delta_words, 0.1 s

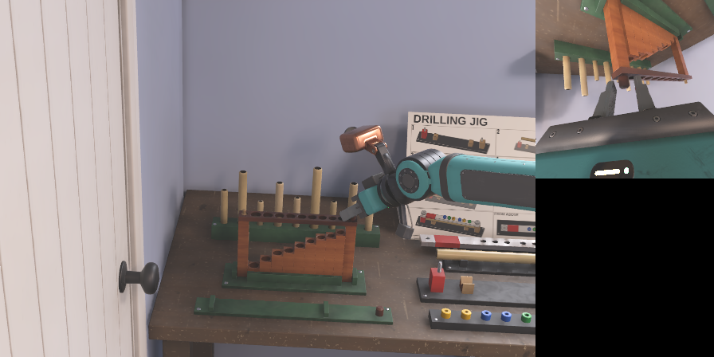R 205 833 1568, -49 67 56, -75 0 -66, 30. Camera 1008, 2 44 90, 100 -3 0

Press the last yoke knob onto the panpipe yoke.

R right 6 up 10 near 8
